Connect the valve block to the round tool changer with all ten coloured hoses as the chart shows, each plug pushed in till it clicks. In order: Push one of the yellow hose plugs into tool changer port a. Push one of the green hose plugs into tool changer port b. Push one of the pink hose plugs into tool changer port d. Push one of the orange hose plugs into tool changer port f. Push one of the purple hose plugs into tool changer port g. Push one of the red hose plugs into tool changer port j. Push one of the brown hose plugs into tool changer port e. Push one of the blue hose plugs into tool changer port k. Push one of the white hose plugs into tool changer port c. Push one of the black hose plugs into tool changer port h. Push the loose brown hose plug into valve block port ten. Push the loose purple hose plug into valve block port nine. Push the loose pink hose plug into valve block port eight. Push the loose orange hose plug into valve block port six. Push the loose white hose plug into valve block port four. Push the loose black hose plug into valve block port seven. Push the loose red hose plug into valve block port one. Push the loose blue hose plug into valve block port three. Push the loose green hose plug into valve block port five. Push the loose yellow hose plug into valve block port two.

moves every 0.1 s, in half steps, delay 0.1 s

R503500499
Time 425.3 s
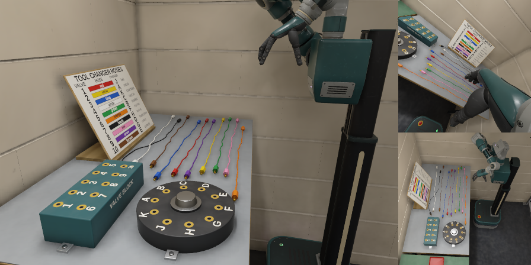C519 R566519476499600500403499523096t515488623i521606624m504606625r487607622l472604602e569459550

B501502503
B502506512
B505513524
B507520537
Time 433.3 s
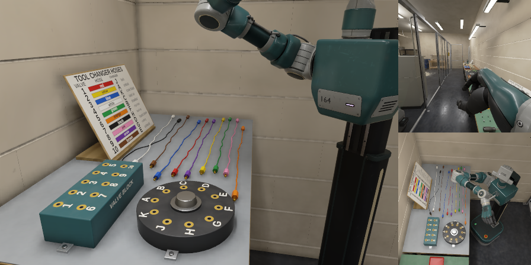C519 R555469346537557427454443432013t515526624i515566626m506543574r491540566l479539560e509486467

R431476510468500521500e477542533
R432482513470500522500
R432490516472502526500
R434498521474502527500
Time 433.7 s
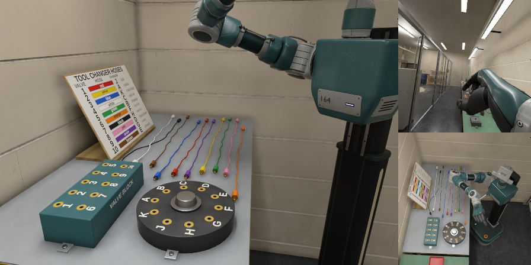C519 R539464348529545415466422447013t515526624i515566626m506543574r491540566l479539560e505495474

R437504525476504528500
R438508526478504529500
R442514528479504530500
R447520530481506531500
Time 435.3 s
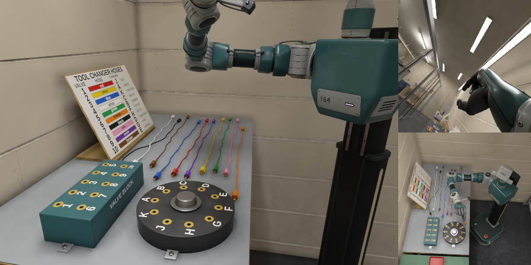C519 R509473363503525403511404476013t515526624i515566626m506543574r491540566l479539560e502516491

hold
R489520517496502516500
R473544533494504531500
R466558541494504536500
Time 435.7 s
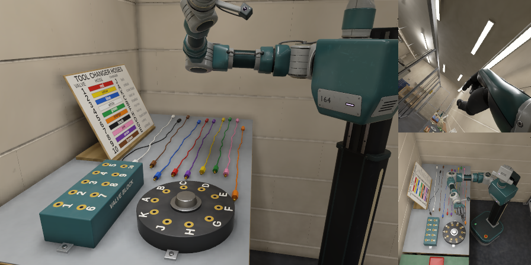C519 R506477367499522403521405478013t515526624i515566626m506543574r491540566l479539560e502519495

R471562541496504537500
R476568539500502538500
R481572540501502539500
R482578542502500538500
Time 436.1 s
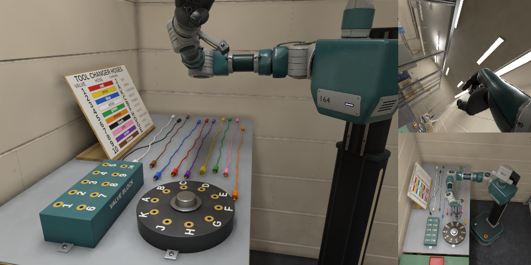C519 R499492376490519402547414478013t515526624i515566626m506543574r491540566l479539560e504525505

R485582544505498537500
R489584546506498535500
R492588548508496536500
R496590550510494535500
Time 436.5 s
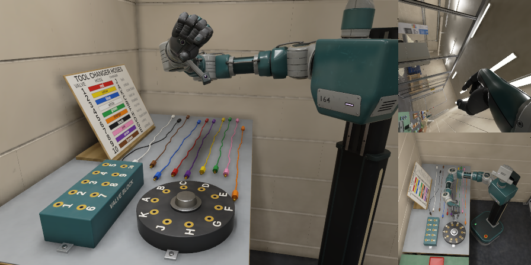C519 R496508385486519403566429476013t515526624i515566626m506543574r491540566l479539560e507529512

R497592551511494534500
R501592553512492532500
R503590554513490530500
R506588556513490526500
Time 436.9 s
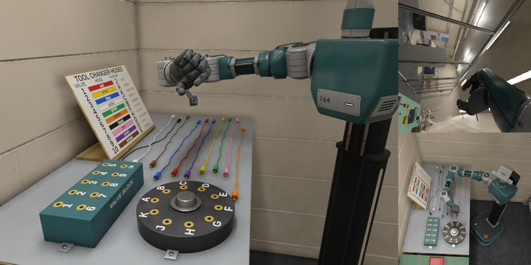C519 R495529397485524404583450475013t515526624i515566626m506543574r491540566l479539560e512531521

R508588557514488524500
R510586558516486525500
R510584560516486525500
R512582561515486522500
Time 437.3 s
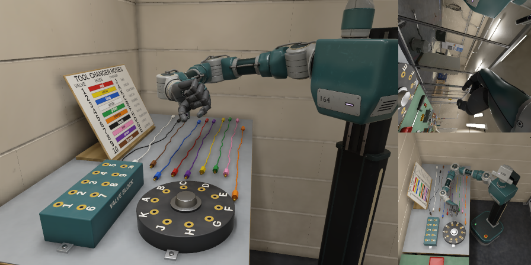C519 R496548410488531406593469478013t515526624i515566626m506543574r491540566l479539560e516532529

R513582564517484518500
R515578565518484517500
R517578569518484517500
R518574571517482514500
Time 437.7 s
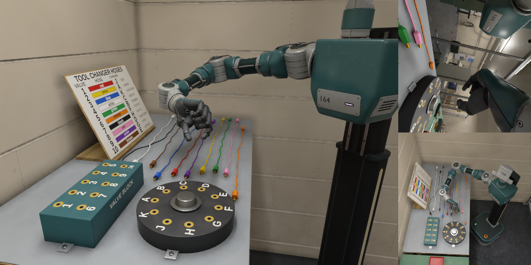C519 R498567424494541409598485486013t515526624i515566626m506543574r491540566l479539560e521532534

R519570574518482512500
R519566574518482512500
R521560571518480510500
R519548558515484506500
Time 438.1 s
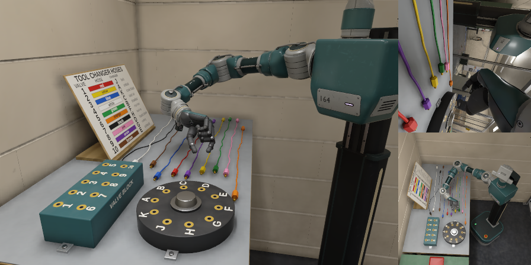C519 R502583441501552415600496499013t515526624i515566626m506543574r491540566l479539560e525532539

R512532541511490506500
R506516522505494503500
hold
hold
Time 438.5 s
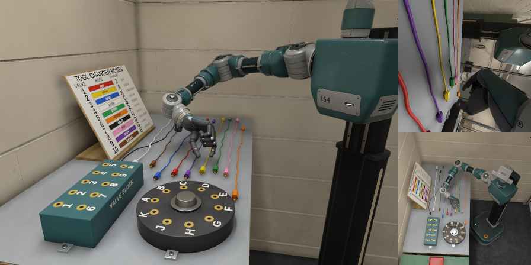C519 R504589449506557418600498506013t515526624i515566626m506543574r491540566l479539560e527531541

hold
hold
R504500497500504504500
R502502496501508510500
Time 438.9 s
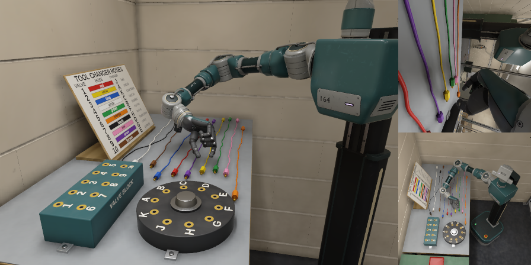C519 R504589449505558418600499505013t515526624i515566626m506543574r491540566l479539560e527531541

R501506494500510513500
R499514490500510513500
R496530491
R495542493501502503500e487508486
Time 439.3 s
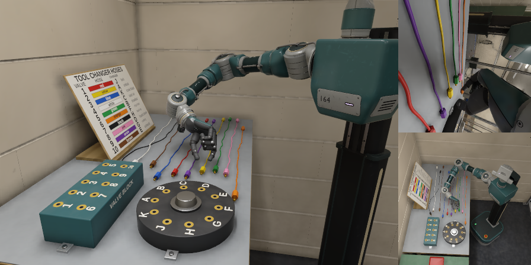C519 R503592447494558418600507498013t515526624i515566626m506543574r491540566l479539560e529530543

R497544494
R499536497
R504522500
hold
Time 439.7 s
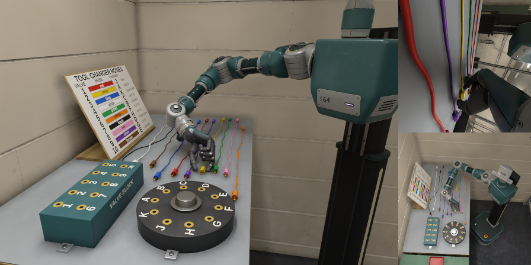C519 R502600447494557418600508498013t515526624i515566625m506543574r491540566l479539560e526533540

hold
Rt500505500i501495500
hold
Rt500505500i501494500
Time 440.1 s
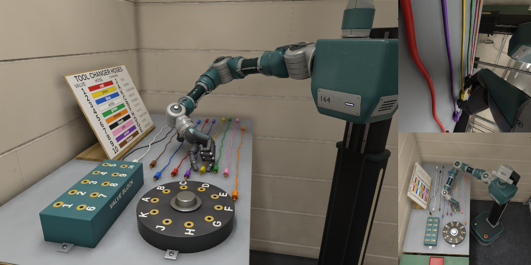C519 R502600447494557418600507498009t515530624i515565626m506543574r491540566l479539560e526533540

Rt500504500i501493499
Rt500504500i501492499
Rt499504500i501491499
Rt500501500i501495499
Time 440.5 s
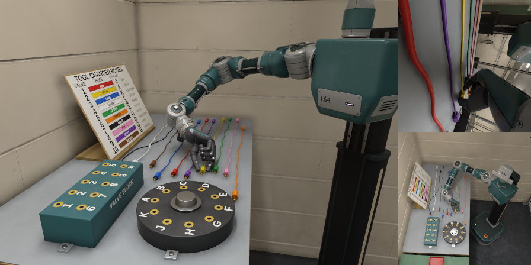C519 R503600447494557418600507498005t515533625i515563627m506543574r490540566l479539560e526533540

Rt501511496i502486495m500500499r500500498l500501498
Rt502521492i504476490m501500497r500500497l501500497
Rt503527488i506470486l501500497
Rm500500497r500500497l501500497
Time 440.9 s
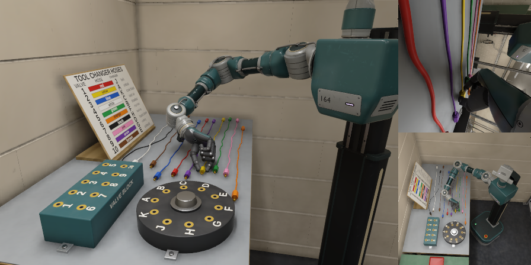C519 R502600447494557418600507498002t515535624i515561626m506543572r491540564l479539558e526533540

R500504500m500500497r500500497
R501492498502502501500m500500497l500500498
R500474496506506501500m500500497r499500497l500500498
R501456489512512500500t502522491i505475490m500500497l500500498
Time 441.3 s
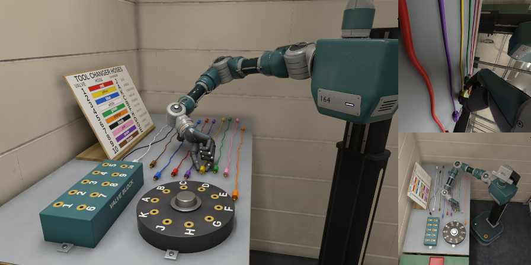C519 R502599446493558419600507497001t516536624i516560625m507544569r491540561l479539555e526533540

R503452486519520499500t501515495i503483494m500500497r500500497l500501498
R502456480523526496500t500511496i502487496m500500497r500501497l500501498
R496458477525528495500m500500497
R494458474523528495500l500501499
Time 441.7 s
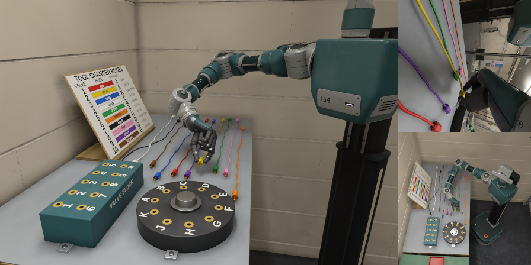C519 R501589443481571432598507480003t516534624i516560626m507544565r490541557l479540552e528528543

R494460469524528493500t500513496m500501498r500501499l500501499
R493462467524528490500
R490464465524528490500
R487466461522530489500i502488496r499502499l500501500
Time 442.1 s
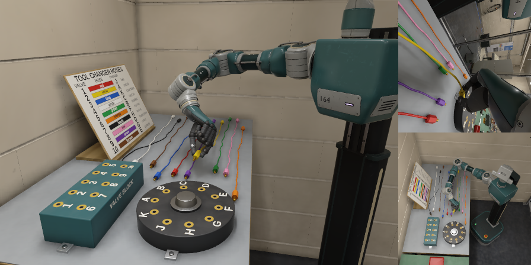C519 R499582438474582448593506463003t516534624i516559625m507545563r490541556l478541551e525526540

R486466458522530489500
R484468457521528486500
R483470456521528486500
R483474456519528485500
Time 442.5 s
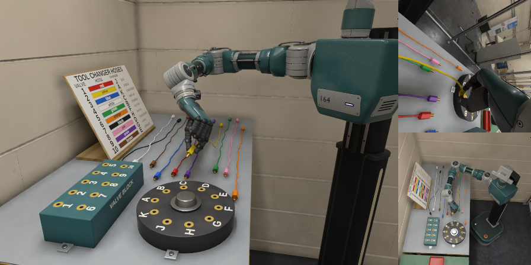C519 R495575430474591468583505445003t516534624i516559625m507545563r490543556l478542551e517524531

R482474454520528484500e464476444
R480476453518528483500
R480478453517528482500
R480482453517530482500
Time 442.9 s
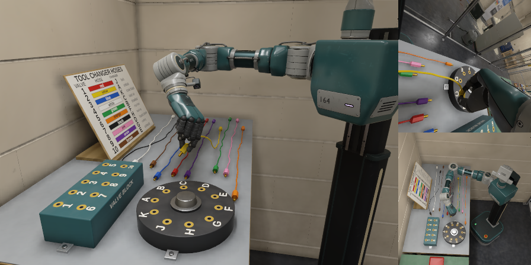C519 R490570419483598489568504427003t516534624i516559625m507545563r490543556l478542551e508519515

R478484452514530483500
R477486454513528480500
R479488455513528480500
R479492455511528479500
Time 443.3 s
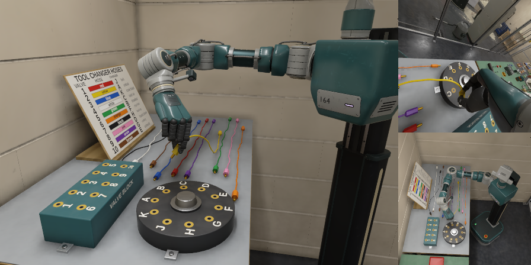C519 R485567411496600500553503415003t516534624i516559625m507545563r490543556l478542551e505517505

R478496456510528478500
R479498459510528478500
R480502462507528479500
R482504463505528478500
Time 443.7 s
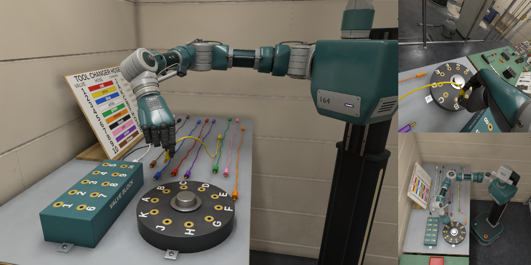C519 R481567402514599507535502406003t516534624i516559625m507545563r490543556l478542551e502517493

R482506465505528478500
R481510467505528478500
R484516471503528477500
R485518474502530476500
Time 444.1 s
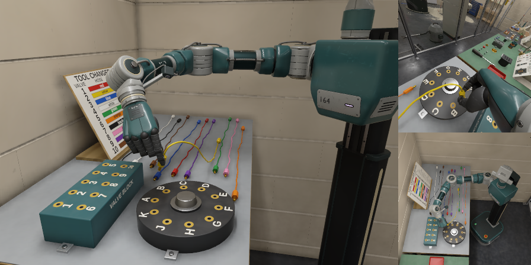C519 R477569394533594506514501401003t516534624i516559625m507545563r490543556l478542551e501519483

R487522477500530475500
R490526481497528476500
R492532486496526477500
R492536489498522483500
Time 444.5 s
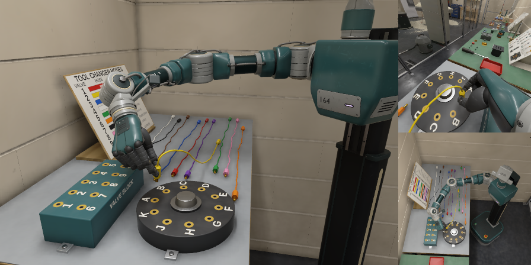C519 R474575389552585495490499400003t516534624i516559625m507545563r490543556l478542551e501526478

R498542492500514488500
R501534494498508495500
R502516496
R503502499
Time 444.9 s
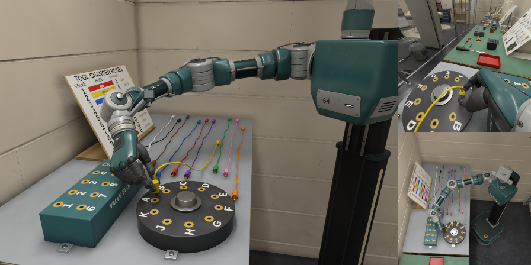C519 R473582387557582490483499401003t516534624i516559625m507545563r490543556l478542551e502531477

hold
hold
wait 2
R501500503498500504500
R498500504495500504500
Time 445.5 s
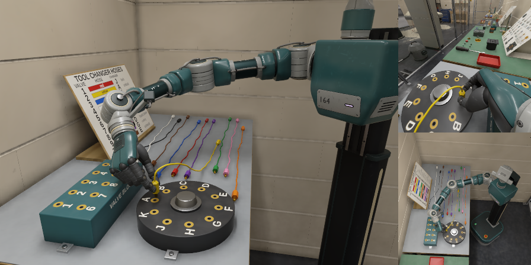C519 R473582387556582490483499401003t516534624i516559625m507545563r490543556l478542551e502531477

R499504502
R502506501
R503508499
R503510499
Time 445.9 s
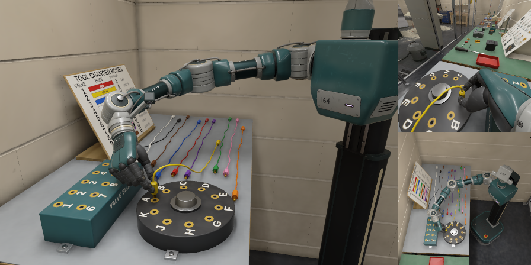C519 R472583388555583488483497401003t516534624i516559625m507545563r490543556l478542551e502532478

R504512500
R504510500
R504506500
Rt500514495
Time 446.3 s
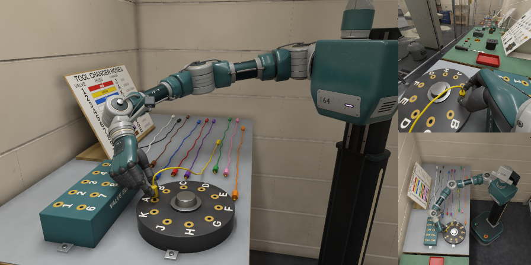C519 R472585388555583488483497401003t516534624i516559625m507545563r490543556l478542551e502533478

Rt500517494i502486495
Rt501519493i503483494
Rt501522491i503480492
Rt501524490i504478491
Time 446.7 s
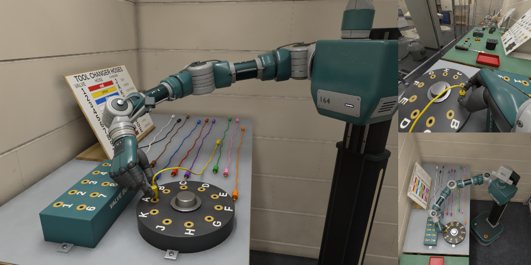C519 R472585388555583488483497401002t516535624i516559625m507545563r490543556l478542551e502533478

R504504502497500501500t503532485i506469485
R504512505492500502500t503533484i506468484
R503518506487500502500
R503524506485500503500i506468483
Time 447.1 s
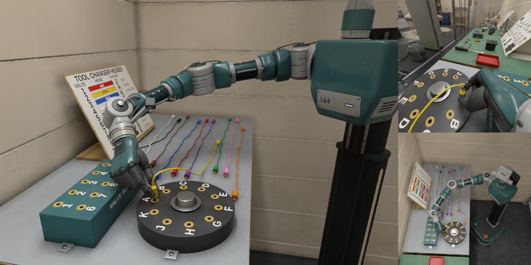C519 R472586388554583484483492402001t517536624i516559626m507545563r490543556l478542551e502536480

R504526505487500502500
R504528505495500502500
R504532505
R505534503t500531485i506466482
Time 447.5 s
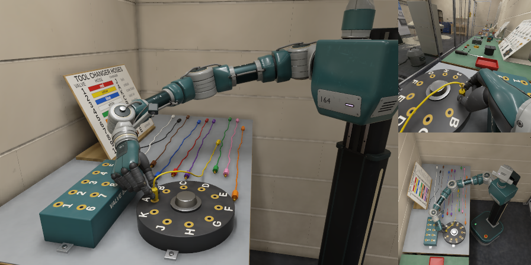C519 R472588389553582477483484403001t520537623i516560625m507545563r490543556l478542551e503538481

R505526503
R505526503
hold
hold
